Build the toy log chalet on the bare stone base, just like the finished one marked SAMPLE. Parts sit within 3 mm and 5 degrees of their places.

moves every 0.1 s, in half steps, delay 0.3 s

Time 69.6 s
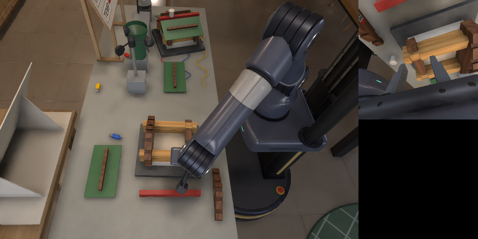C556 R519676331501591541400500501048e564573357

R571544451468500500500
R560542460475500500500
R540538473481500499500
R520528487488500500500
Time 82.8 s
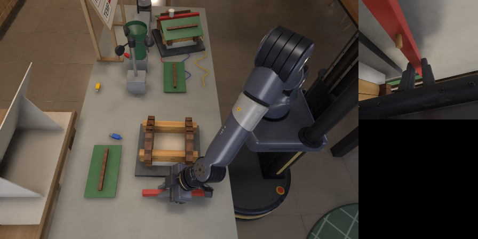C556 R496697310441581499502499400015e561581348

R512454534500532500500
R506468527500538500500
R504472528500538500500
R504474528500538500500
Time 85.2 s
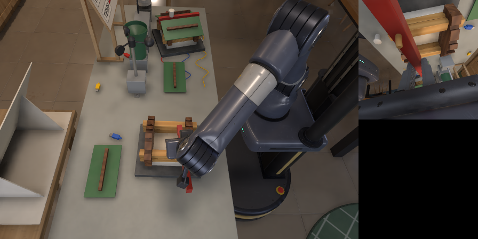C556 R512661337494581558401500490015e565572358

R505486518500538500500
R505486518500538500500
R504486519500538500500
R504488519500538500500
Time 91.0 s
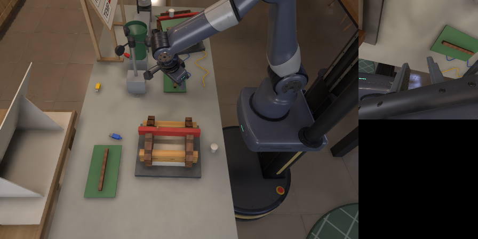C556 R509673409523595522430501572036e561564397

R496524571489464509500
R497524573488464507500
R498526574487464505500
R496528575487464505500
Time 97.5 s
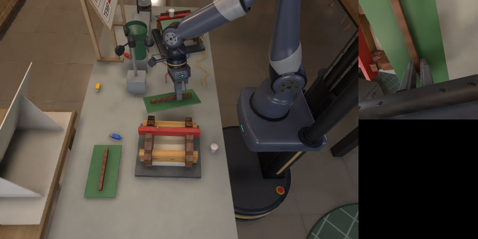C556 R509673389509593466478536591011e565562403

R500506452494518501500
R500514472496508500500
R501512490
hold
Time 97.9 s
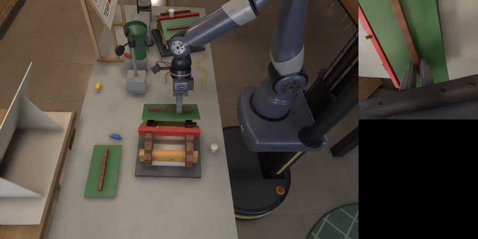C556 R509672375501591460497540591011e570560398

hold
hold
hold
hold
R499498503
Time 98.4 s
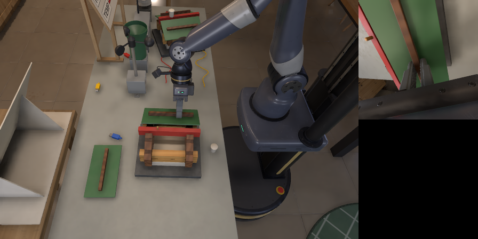C556 R509674371500591458501542591011e568560397

hold
R501498502
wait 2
R500504496498502501500
R498510492496502500500
R498514492
R499514494
R502512495
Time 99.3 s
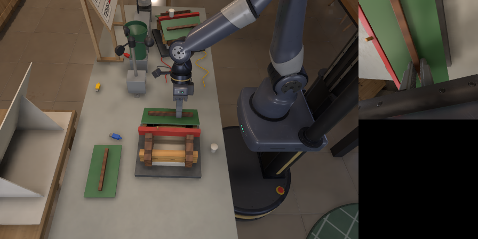C556 R509674371499590457501543590011e568561397

R503510496
hold
R502500499
hold
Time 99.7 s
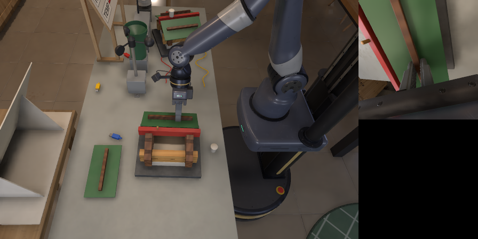C556 R509677369500590456501544590011e565562397

hold
R500500500500500500515
hold
hold
hold
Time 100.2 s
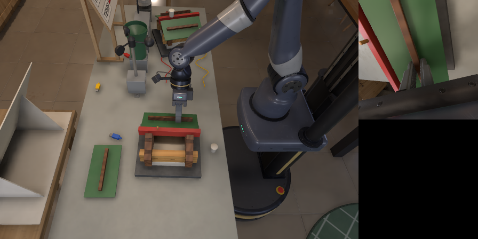C556 R509678369499590457501543590011e565562397

hold
hold
R500482509500498500500
R494462517501496502510
R463458516504486507500
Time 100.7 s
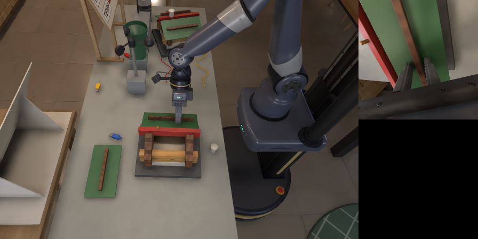C556 R509678368499590457501543590026e565562397

R432466510509474511500
R418482505510468513500
R419494499509468516500
R423504497509470516500
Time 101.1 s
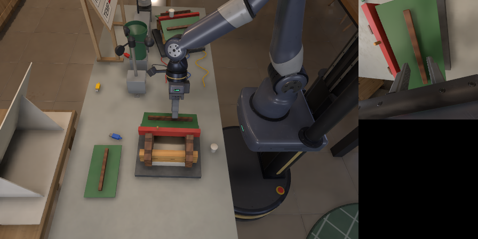C556 R503671371499591458493541591036e567561398

R427508497507470517500
R432512497505468518500
R435514498505468518500
R436514497504468519500
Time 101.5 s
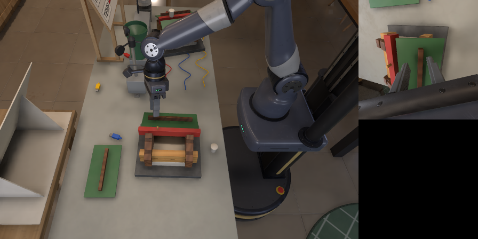C556 R486670371499594465467533588036e557566396

R437516494502468520500
R437518494501470518500
R437520494501470518500
R440522495499468519500
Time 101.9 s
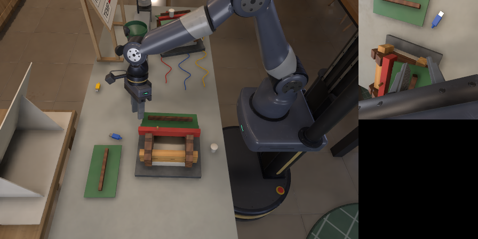C556 R473673370495594467445525580036e547573395

R440524495497468520500
R438528496496470518500
R436532492494468517500
R438538491494468517500
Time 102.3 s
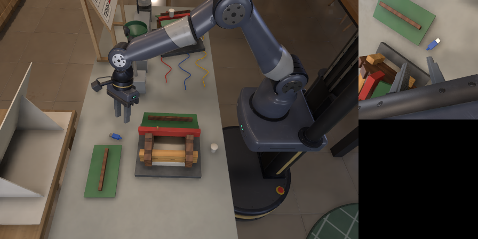C556 R457678368490593465423515562036e537581394

R441544492494470517500
R450552493493472516500
R462554494493476513500
R477544497494484510500
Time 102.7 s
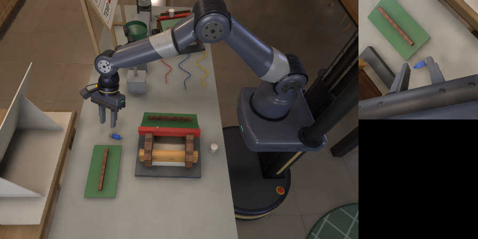C556 R443686366488590459409507541036e527594395

R490532499497492506500
R498514501497496504500
hold
hold
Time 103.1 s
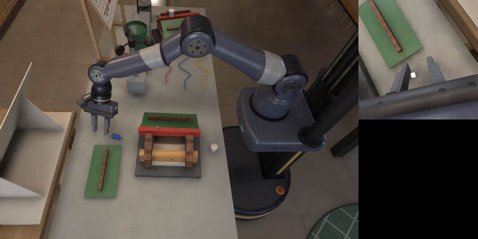C556 R436697365488587453403500526036e519608396

hold
hold
R505490488506498499500
R509482475514494497500
R512480461522490494500
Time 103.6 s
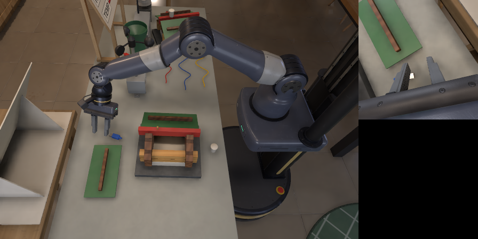C556 R436698365487587452403500525036e519610396

R516486454527486494500
R517490452529484495500
R516492454532484496500
R514492455530484497500
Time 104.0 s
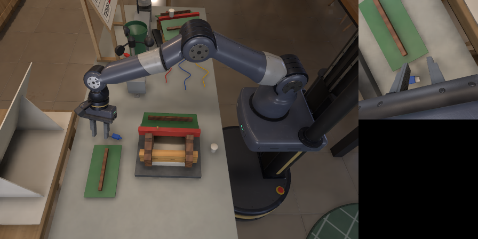C556 R437695359492592462402500519036e519608391

R514494455530484497500
R515498457527486499500
R514500460522488499500
R510504469516492500500
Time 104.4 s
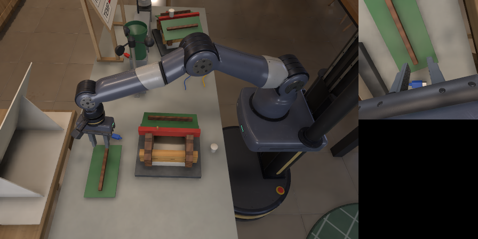C556 R441694349499599483400500507036e520611380

R505508481510496501500
R503504494504498500500
R503502498
hold
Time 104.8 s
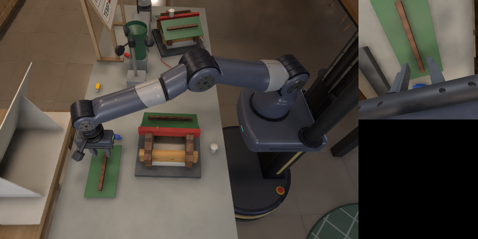C556 R443695341500600499400500499036e521616370

hold
R502512499
R502530499500498500492
R502538499
R503536501
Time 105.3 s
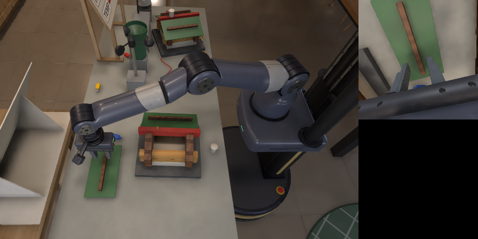C556 R443696340500600500400500499036e520618369

R503526501
R501518502
R501508502
hold
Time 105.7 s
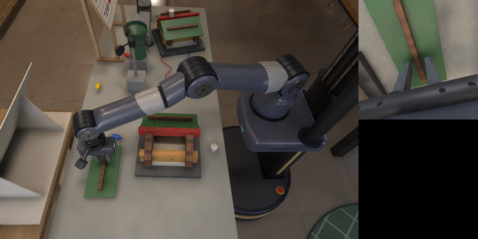C556 R443702339500600500400500498028e519622368

hold
R501496502500500500472
hold
hold
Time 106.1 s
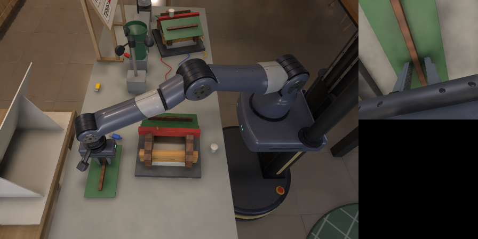C556 R443706339500600500400500498028e519623368

hold
hold
hold
hold
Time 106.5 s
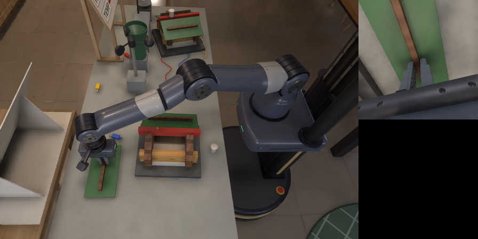C556 R443706339500600500400500498012e519624368

hold
hold
hold
R504498503
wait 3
R501476502500498500500
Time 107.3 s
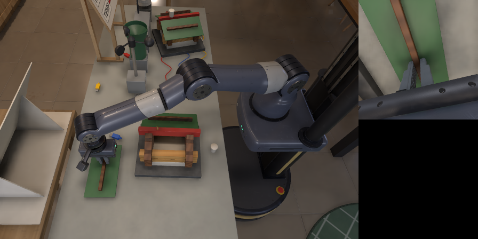C556 R443706339500600500400500498011e519623368

R503452501499494498500
R509430500500482496500
R518424499501470493500
R526426497501464490500
R530434497503464489500
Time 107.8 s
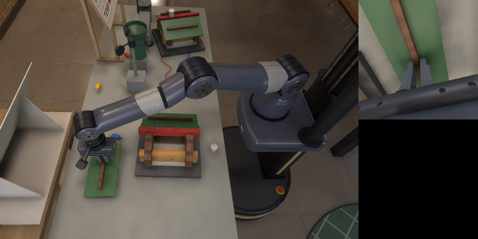C556 R443701339501600500400501496011e520621368

R535442497503464489500
R537448497503464489500
R540452498503464489500
R542458497506464490500
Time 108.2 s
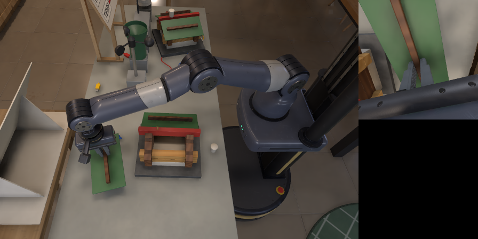C556 R448686339507600503405507471011e522615368

R542460497507464492500
R544462496507464492500
R546464497507464492500
R546468497507464492500
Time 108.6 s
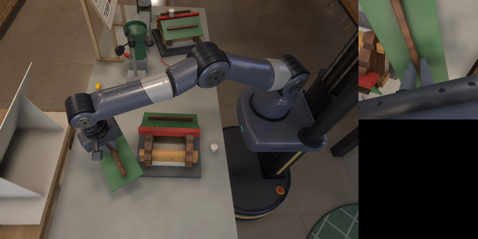C556 R456676338513599508417515447011e526607366

R548470496507464492500
R549474498508464493500
R551476497509464495500
R553478496509464495500
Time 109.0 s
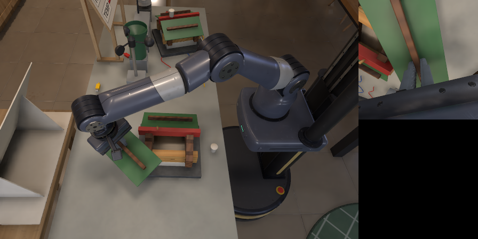C556 R465670337515598516433522429011e532599364

R555482496510462494500
R558488497510464494500
R561498498510464497500
R562510500510464497500
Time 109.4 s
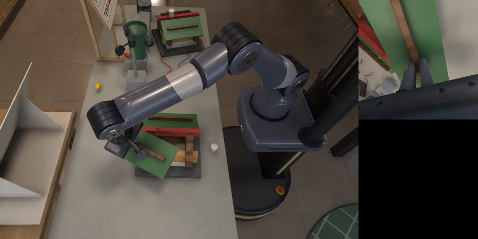C556 R477664336513595528459530414011e540589362

R552528503508466498500
R536540507508472498500
R519540510506482499500
R508530507503490501500
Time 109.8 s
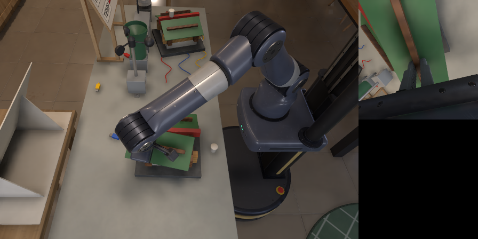C556 R488664335507593537481537409011e550581360

R501516506
hold
hold
hold
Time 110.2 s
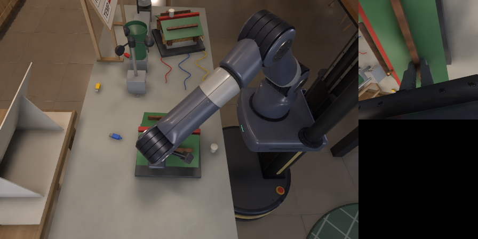C556 R494672336501591542498542409011e552580358

R506502506
R507510512501502497500
R505514513
R503514510
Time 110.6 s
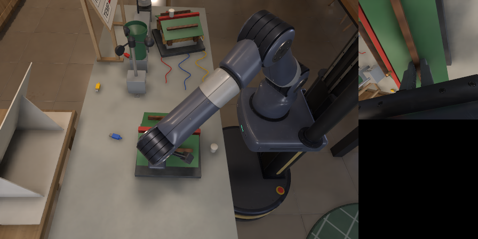C556 R494674337500591542499542409011e552580358

R502512508
R501510506
hold
R502500503500500500500
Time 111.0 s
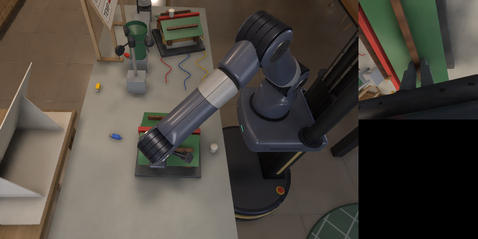C556 R495677339501590543499543410011e551581359

hold
hold
R502500503500500500515
hold
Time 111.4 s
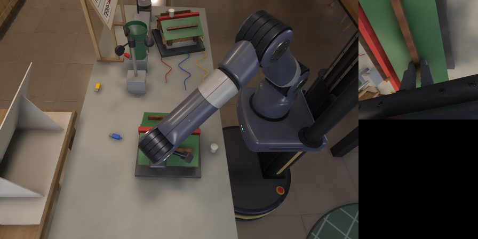C556 R495678339501591542499542409011e551581359

hold
hold
hold
hold
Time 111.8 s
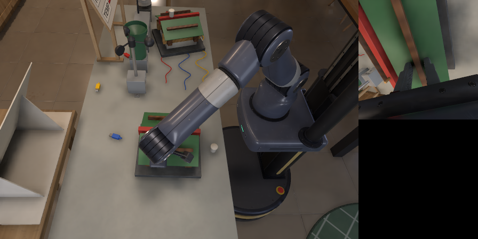C556 R495678339500591542499542409026e551581359

R502478495500502500500
R503454489500504500526
R506428490496512500500
R511408496493522499500
R519396501492530502500
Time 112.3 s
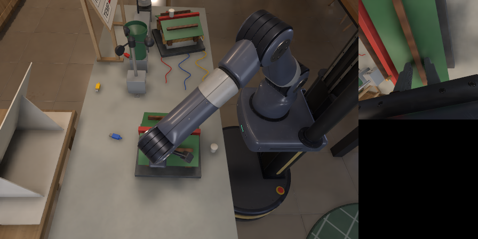C556 R495676339501591542498542409026e551580359

R527396503492534502500
R537404509490534503500
R547410515490536503500
R559424520490536503500
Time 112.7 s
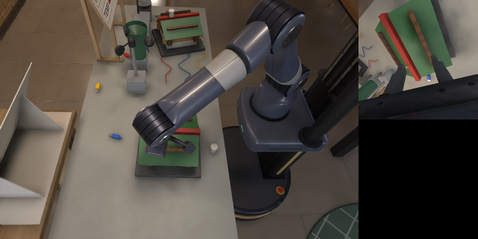C556 R498655337507593537482538409052e556575363

R566442523490534503500
R576462529490536503500
R579482531491536505500
R578506532492536507500
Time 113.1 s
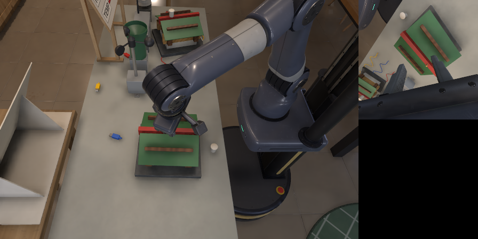C556 R508638340513595527457530415052e566566372

R572526531494536506500
R564542528494534506500
R558554525492534507500
R551564522493536508500
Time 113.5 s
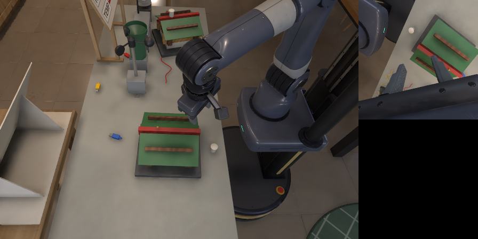C556 R525636347515597517435523428052e581558383

R543570519493536508500
R537576516493534508500
R532582516496534509500
R526590513496534509500
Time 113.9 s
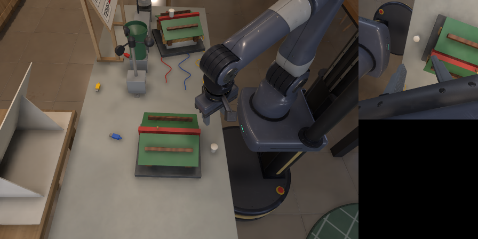C556 R537649352513599509417516447052e591555390

R522594511496534509500
R517600509497534511500
R513600507499532510500
R507592505498528508500
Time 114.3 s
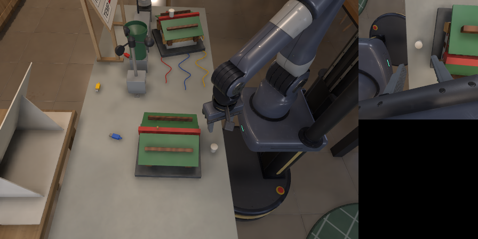C556 R543668354508600502405508470052e592555391

R504580503497522506500
R503556501498514505500
R503538501499508503500
R501516502
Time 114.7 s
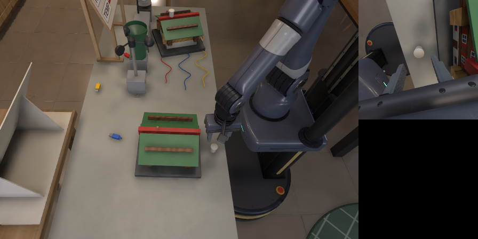C556 R545689356502600500400502493052e581558383

hold
hold
hold
hold
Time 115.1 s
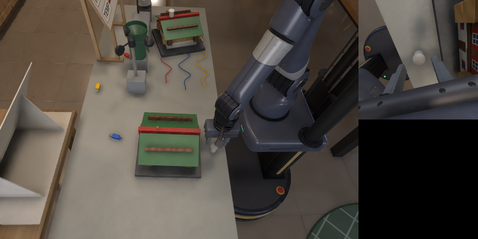C556 R545696356500600500400500498052e574561377

hold
R498500501
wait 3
R501510502
R501522502501500502492
R501532502
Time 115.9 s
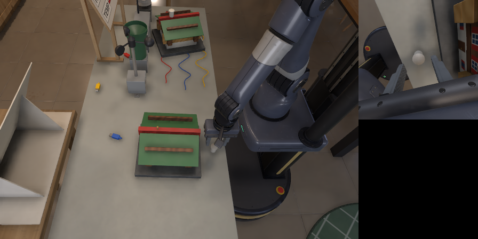C556 R545696356500600499400500498052e574561377

R501534502
R499530503
R499522503
R501518502
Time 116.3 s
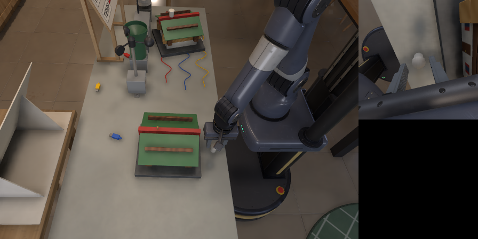C556 R545701356499600500400499498044e570563374

R500512500
hold
R501500502
R501500502500500500460
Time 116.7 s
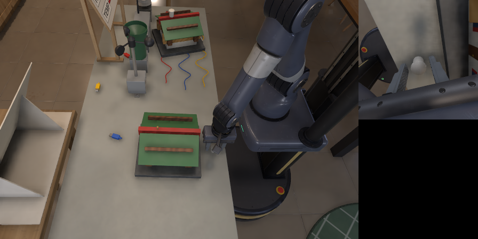C556 R545706356499600500400499498044e565567371

R501500502500500500460
R501498502500500500462
R501498502
hold
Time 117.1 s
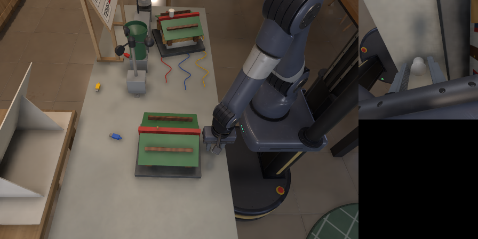C556 R545707356499600500400499498033e564567370

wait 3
R501478502500502500500
R505456502500506500500
R523436501500518500500
R541426500500530500500
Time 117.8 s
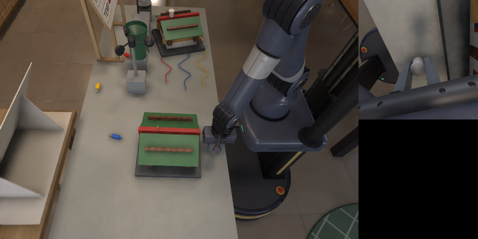C556 R545706356500600500400500498026e564567370

R546428500500534500500
R544434501499536498500
R538436499499536498500
R532438500500536500500
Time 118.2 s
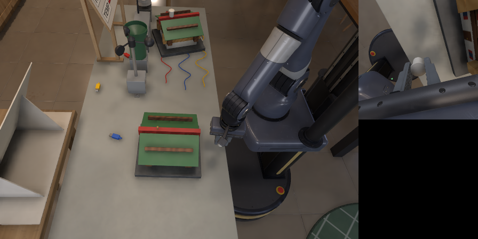C556 R551692356499600500401499514026e578559379

R521438500500536500500
R506438499499536498500
R487442498499536498500
R469448499500536500500
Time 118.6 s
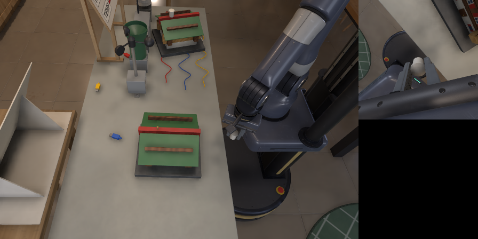C556 R558680355499600500407499537026e595554391

R456456499500536500500
R444464499500536500500
R437474499500536500500
R434480500501536502500
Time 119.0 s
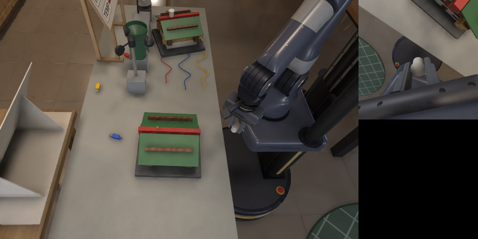C556 R555666355500600500423500564026e603554399

R429484501501536502500
R422488500500536500500
R415492500500536500500
R406492500501532502500
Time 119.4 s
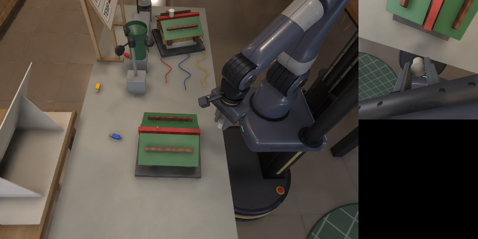C556 R541660354500600500443500582026e599554395

R400494501501520502500
R397498500
R397502500
R397502500
